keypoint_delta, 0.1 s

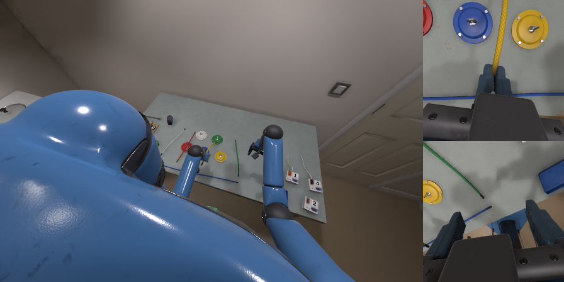R 261 703 358, 0 100 0, 81 0 -58, 94. L -45 819 418, 15 93 35, 92 -1 -38, 7. Camera 938, 0 83 55, 100 0 0

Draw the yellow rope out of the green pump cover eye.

R500500500 L499461491505486528517486523
